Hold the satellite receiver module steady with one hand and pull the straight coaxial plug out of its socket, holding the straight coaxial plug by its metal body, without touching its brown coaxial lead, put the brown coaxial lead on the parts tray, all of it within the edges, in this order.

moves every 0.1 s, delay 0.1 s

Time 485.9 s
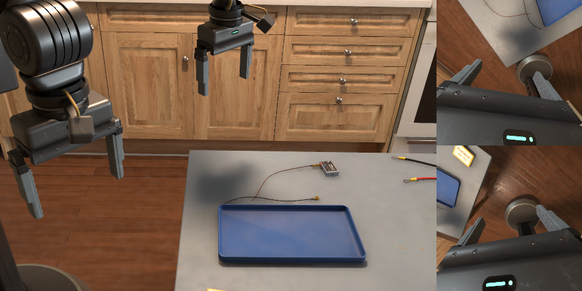C533 R454596363500600500429500429110e391506354 L505597452500600500429500430110e481505505

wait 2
L503499502499499499500
L508499506499497497500
L512499511498494496500
L516499515497492495500e495505517
L520500518496491494500e493506520
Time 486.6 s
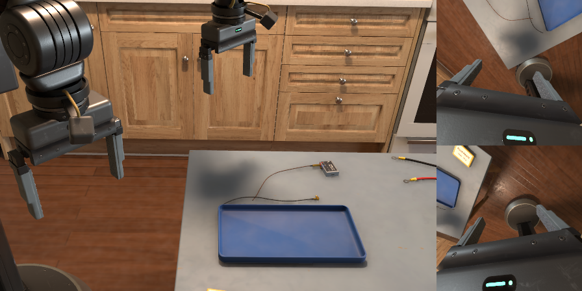C533 R454596363500600500429500429110e392506354 L509596456504600498434501425110e480507511

L523501522496489492500e492510524
L524503525496487491500e493516527
L526505527495486491500e492519530
L526508528495486492500e492523530
L525513528495485492500e493528528
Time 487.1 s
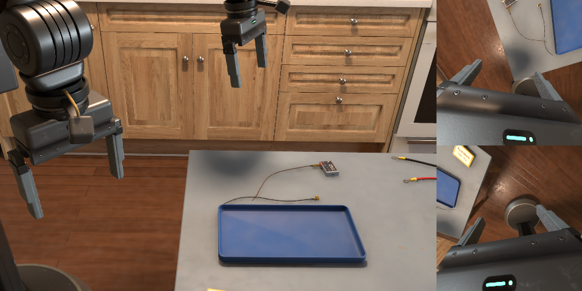C533 R454596363500600500429500429110e392506354 L522598469520598492453502412110e476516526

L524517527495485492500
L522521523495485492500
L520525518495486492500e499540517
L519527512496487493500e502543512
L518529504497489494500e506543504
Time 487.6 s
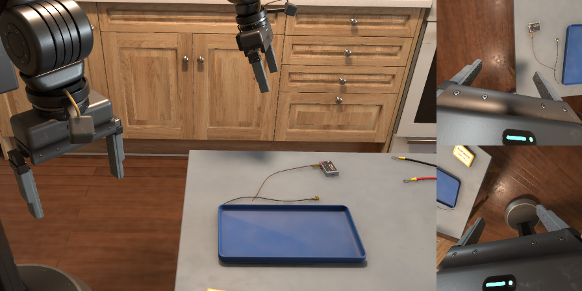C533 R454596363500600500429500429110e392506354 L534609481536593489478497402110e474536536

L516529496498490494500e508542499
L515527489498491494500e510539493
L515524482499493493500e513537488
L514521477500495493500e514533484
L514516472500497493500e515526479
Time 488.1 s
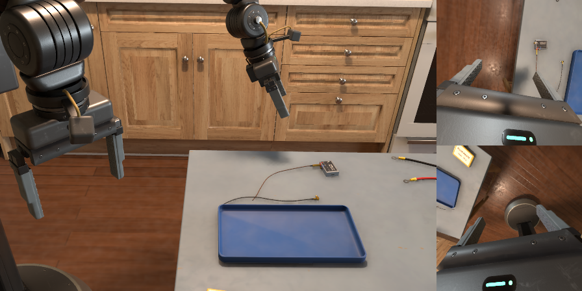C533 R454596363500600500429500429110e392506354 L542623477546588492493495400110e479553534

L515510469500498493500e515521478
L514505468501499493500e515518476
L512501469501500493500e514512474
L511497471501500493500e512509477
L510494473501500493500e511506478
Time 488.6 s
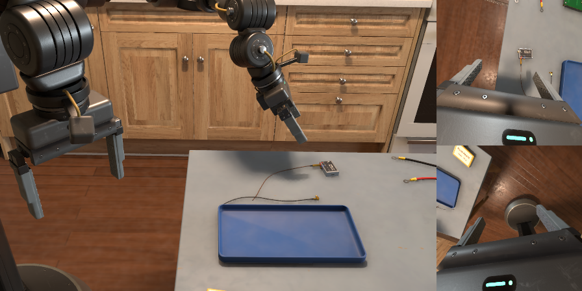C533 R454596363500600500429500429110e391506355 L551628460558581495495497400110e488565518

L509494476502501493500e510502480
L508493480502501494500
L505493485501500496500
L503495490500500497500
L502497495
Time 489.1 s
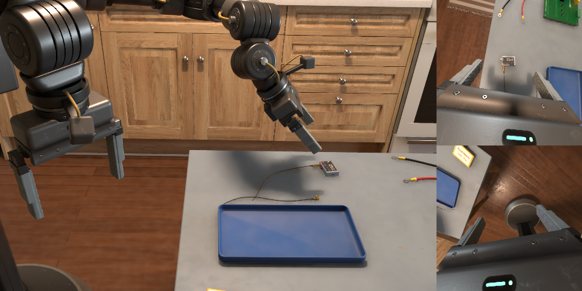C533 R454596363500600500429500429110e392506355 L555624449566575496495500400110e492567510

L501499498500500499500
hold
L499500500
hold
R501500500502500498460 L501503501500498500460
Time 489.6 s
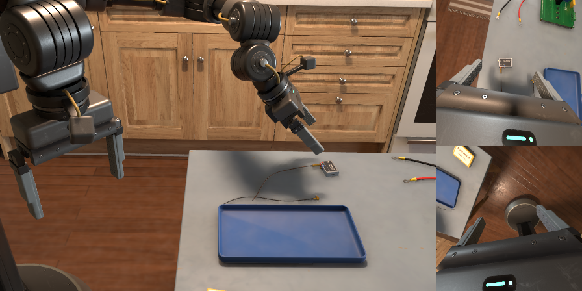C533 R454596363500600500429500429110e392506355 L555624448567574496495500400110e492567510

R508502501506500493460 L507515501500493500460
R514504500511501488460 L512526499500488500460e506511478
R517505500513501486460 L514530499501485500500
R514504499511501488460 L512524499501487500467
R508502501507501493460 L506514500500493500500
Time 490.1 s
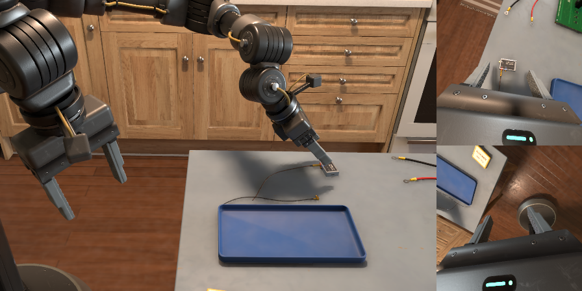C533 R460598363517597515430523432067e388509342 L560635448566575509513501401073e494571502

R502499502503500497468 L502504502
hold
hold
L504509500500499499500
L508518501
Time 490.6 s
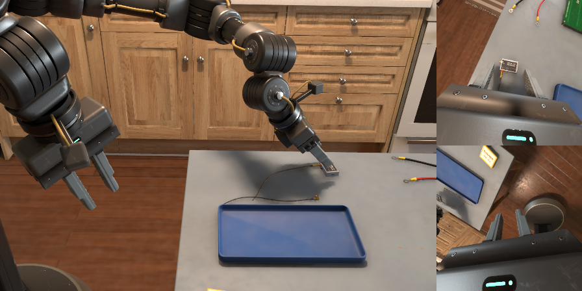C533 R461598364521596519431529433028e386511337 L562639449566574511517500401062e494574498

L508519502500499500500
L506514502
L502508501
L500504500
hold
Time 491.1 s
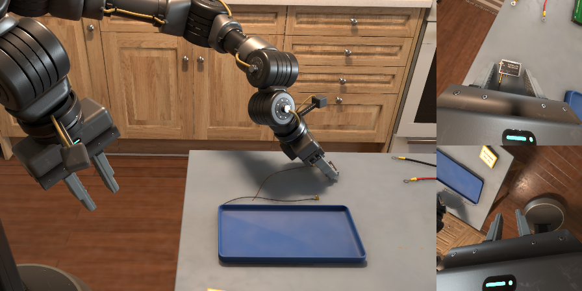C533 R461598363521596519431529433028e386511337 L565645449566574512518500402062e494577497

hold
L499500500
R500500500
L500499500500500500460
L500499500500500500460
L500500500500500500460
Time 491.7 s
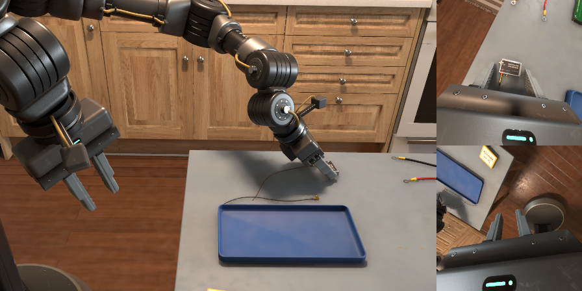C533 R461598363521596519431529433028e386511337 L565645449566574512518500402048e494577497

L500500500500500500460
R500500500 L500498500500500500490
R503501500502500498500 L500490500500500500490
R505501500504500495500 L500478500500500500490
R507502500506501492500 L499466499
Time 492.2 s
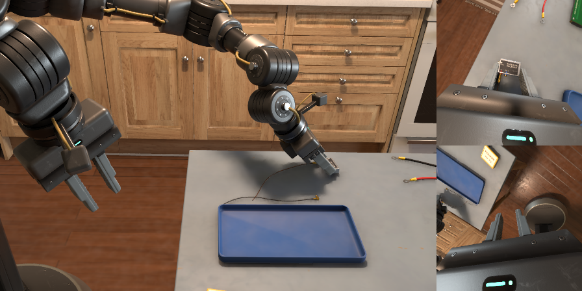C533 R462598364523595521432531434028e386512336 L565643449566574512518500402044e494576498

R510502500508501491500 L498457498500501500500
R511502500509501490500 L497455495500506500500
R512502500509500490500 L495455492500512500500e501477512
R511502501509500490500 L491457487500516500500e499479512
R511501500509501490500 L487459482500518500500e499483512
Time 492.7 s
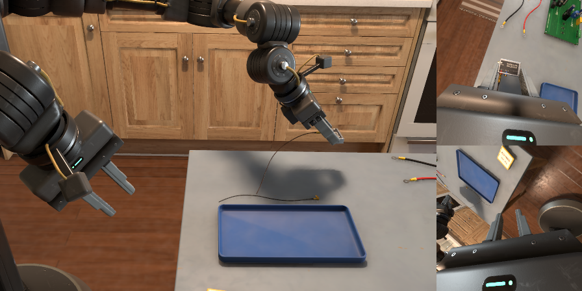C533 R469600364540584536439554442028e381521323 L562618446567574501502500400044e495566502

R511501500509501490500e492515484 L482465476500519500500e499484508
R511502500510501490500e493515486 L477470471500519500500e500481505
R511501500509501489500 L474477468500519501500e501482502
R510502500509500490500e494520487 L472483466500520501500e501486499
R511501500509500490500e496518490 L470487464500520500500e502489497
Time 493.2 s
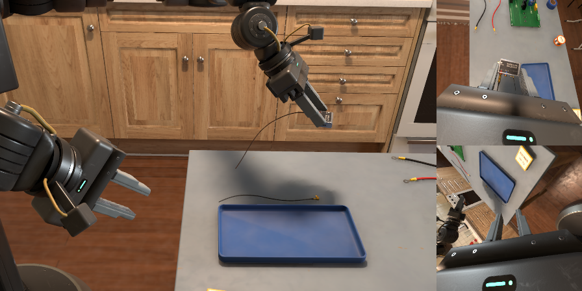C533 R475600364555568548451573453028e378530316 L550603430563574478467500406044e495557505

R510501500509501490500e497517492 L469490463500519500500e502494494
R510501500509501489500e498518493 L468493462500519500500e503497492
R510501500509501489500e500519495 L468495462500520501500
R510501499509501490500e500520496 L468496463500520501500
R511500499509501490500e501522497 L468497464500519500500
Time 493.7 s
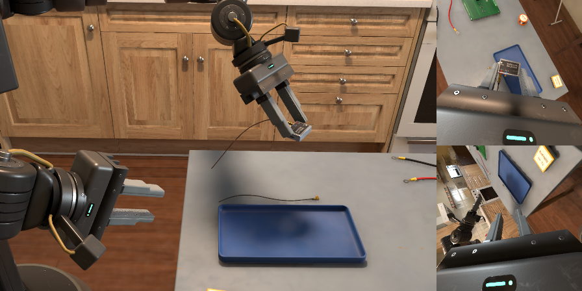C533 R480601364566550557464587466028e377538313 L535599412553574459438500421044e496555501

R510501500509500490500e503524499 L468498464499519500500
R510501500509500490500e504527500 L467499464499519500500
R510501499510501490500e504528501 L467500464500519500500
R510500499510501490500e503529502 L467501464500520501500
R510500499509501489500e504532505 L467501464500520501500
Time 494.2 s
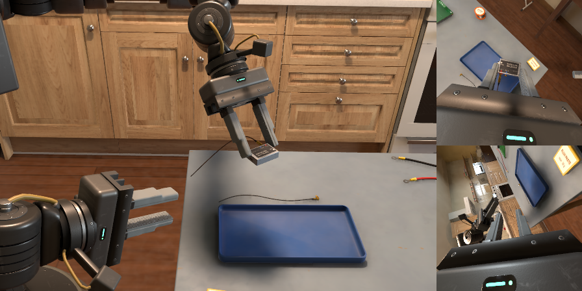C533 R486601364574524563482597484028e379554313 L515599391532574442413500451044e499557491

R509501499509501490500e503533506 L467502465500519500500
R508500499508501491500e503531507 L469501467499517500500
R507500499507501491500e503529508 L473502472500515500500
R506500500506500493500 L480502480500512500500
R504500500504500496500 L486501486500508500500
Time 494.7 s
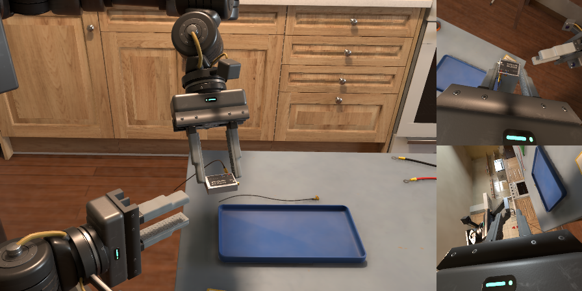C533 R490602363577504564497600497028e380567316 L501600375515574435402500478044e500559481

L493500493
L498499498500501500500
hold
hold
hold
hold
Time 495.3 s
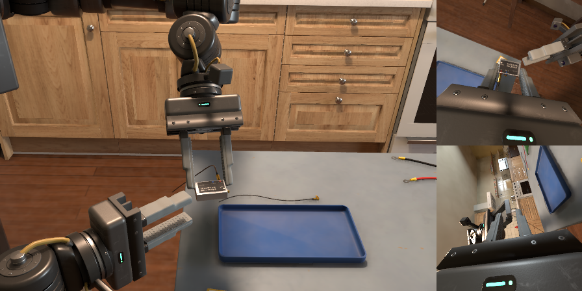C533 R491601363577501564499600499028e381571317 L499600373511574434401500483044e500559477

R506499505
R513499510501500499500
R520500516
R522500518
R518499516e517504523
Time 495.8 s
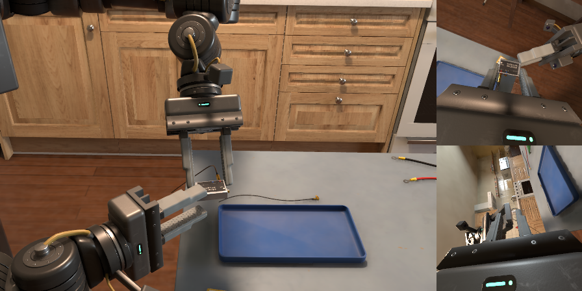C533 R499601369577500564500600500028e387575326 L499600373511574434401500483044e500559477

R511499509e511500516 L499500500
R505499504
hold
hold
hold
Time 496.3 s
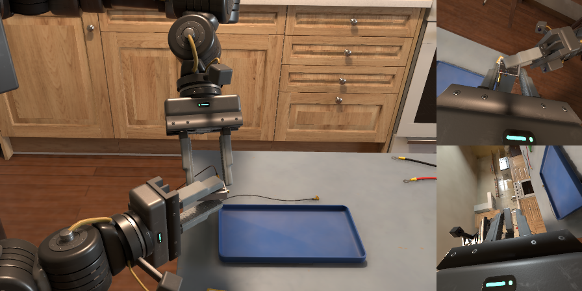C533 R502601372577500564500600500028e390575330 L499600373511574434401500483044e500559477

R500499500500500500472
hold
hold
hold
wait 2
L500499500499500500514
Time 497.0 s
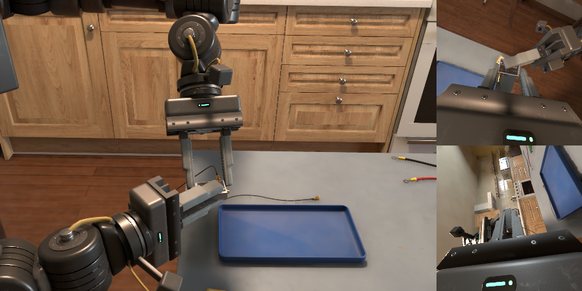C533 R502601372577500564500600500011e390575330 L499601373511575434401500483044e500559477

hold
hold
hold
L499500504
L498500510
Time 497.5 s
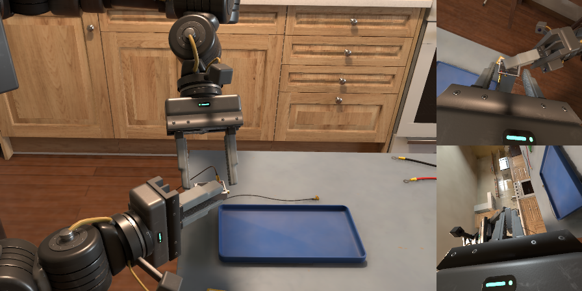C533 R502601372577500564500600500011e390575330 L499600373511574434401500483058e500559478

L499500512
L501500511
L505500507
L509501504
L509501502
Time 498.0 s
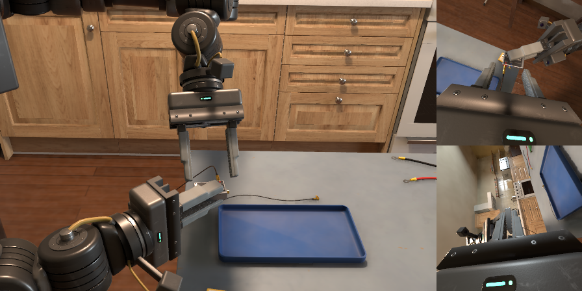C533 R502601372577500564500600500011e390575330 L500601378511574434401500483058e500560483

L505500501
hold
hold
L499500499500500500460
L500500499500500500460
L500500500500500500460
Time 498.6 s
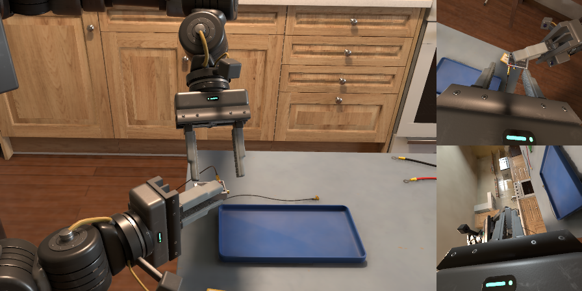C533 R502601372577500564500600500011e390575330 L502601378511574434401500483053e500560484

L500500500500500500460
L499500500500500500462
hold
hold
hold
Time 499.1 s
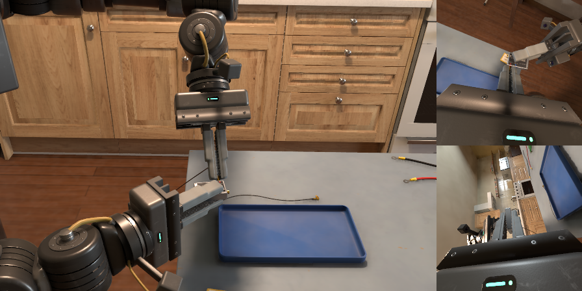C533 R502601372577500564500600500011e390575330 L502601378511574434401500483004e500560484

L500499501
L499499503
L499500505
L499500507
L498500509
L498500512
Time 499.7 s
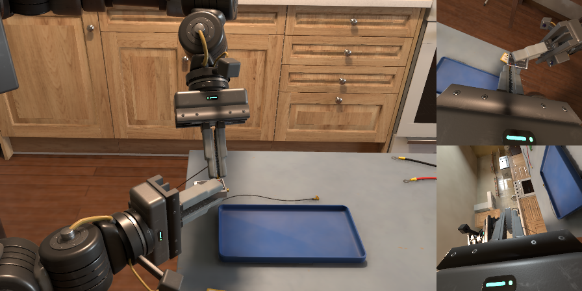C533 R502601373576499565500600501011e390575330 L501601379511573433401500483004e499560486

L498499514
L498494513
L498491510
hold
L500498501
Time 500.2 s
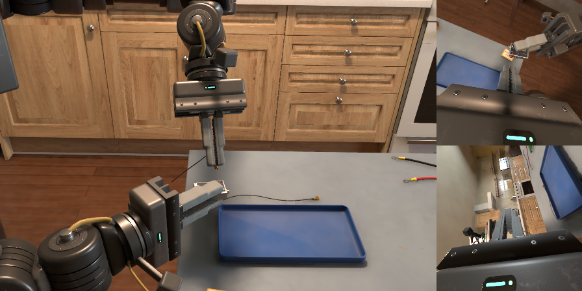C533 R502601372577500564500600500011e390575330 L501599385511574434401500483004e499558491

hold
L500499500
hold
hold
hold
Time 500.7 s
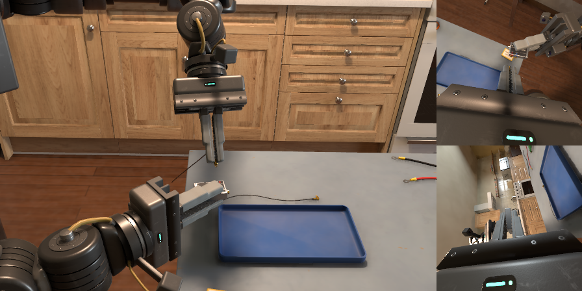C533 R502601372577500564500600500011e390575330 L500598386511574434401500483004e499558491

L499499500
hold
hold
L500500500
hold
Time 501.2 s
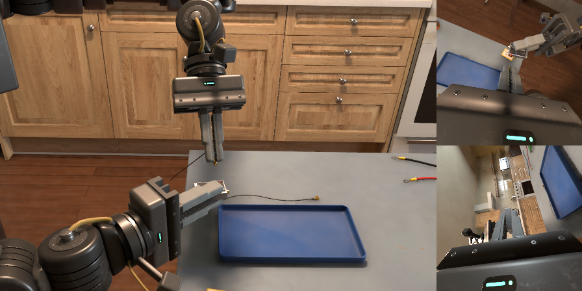C533 R502601372577500564500600500011e390575330 L500598386511574434401500483004e499558491

hold
hold
L508500500500496500500
L518500500500491500500
L528501500500486500500
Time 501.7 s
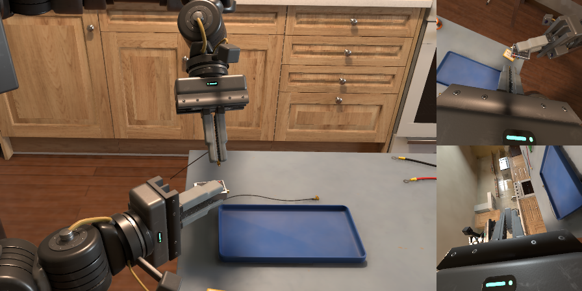C533 R502601372577500564500600500011e390575330 L503598386514574434402500479004e499558491

L534502500500483500500
L537501500500482500500
L537501501500481499500
L537501501501481499500
L537501501501481500500
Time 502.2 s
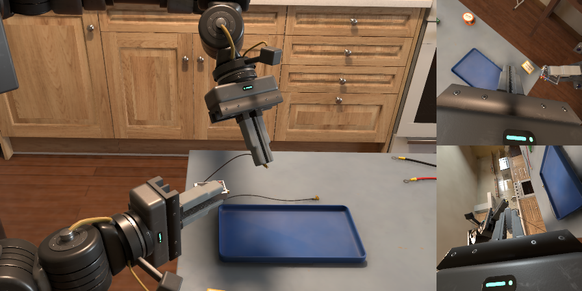C533 R502601372577500564500600500011e390575330 L524599386536574443416500446004e500558485

L537501501500481500500
L536501501500482499500e502496484
L534501502500483499500e501495483
L530500502500484499500e501497483
L521500501500488500500e501497487
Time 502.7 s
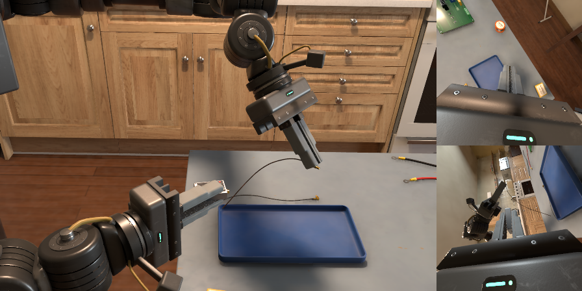C533 R502601372577500564500600500011e390575330 L543600387552574458437500422004e500556476

L514500500500492500500
L507500500
hold
hold
hold
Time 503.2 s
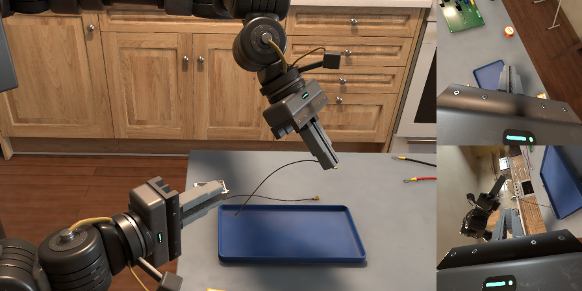C533 R502601372577500564500600500011e390575330 L547600387555574462443500418004e500556473

hold
hold
L502510502500498500500
L506521505500496500500
L511531509500495500500
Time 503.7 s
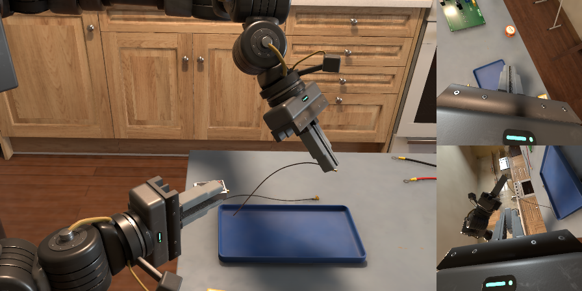C533 R502601372577500564500600500011e390575330 L547603387556574463445500417004e500557473

L514537512500493500500
L515540513500492500500
L514541513500493499500
L512541511500493499500
L510541510500493500500e497518497
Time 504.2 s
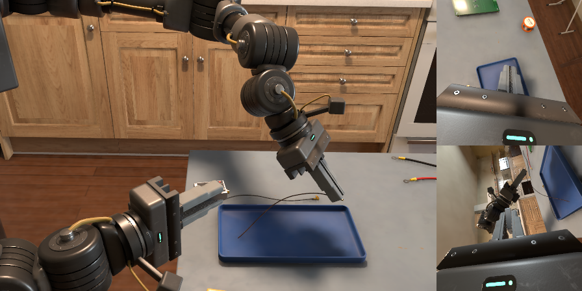C533 R502601372577500564500600500011e390575330 L556626394560574471457500410004e499569475

L507540507500493500500e497517495
L505535505500494499500e497515495
L503526503500496499500
L501519503500497500500
L500511501
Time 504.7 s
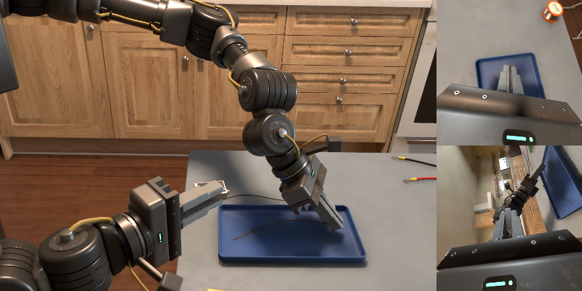C533 R502601372577500564500600500011e390575330 L558643397563574478466501406004e497576473

L500507500
hold
hold
hold
L499498500500500500540
L499495500500501500540
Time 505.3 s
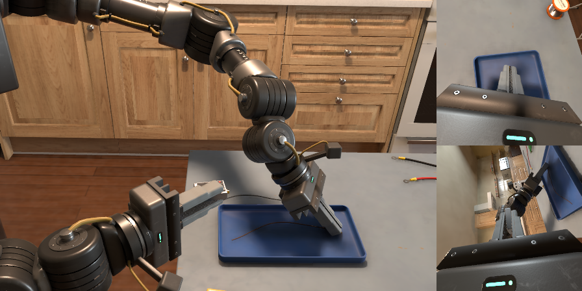C533 R502601372577500564500600500011e390575330 L558645397563574478466500406004e497577472

L499485499500504500540
L496473499500509500540
L490460498500514500538
L483452497500517500500
L475451497500519500500e502475523
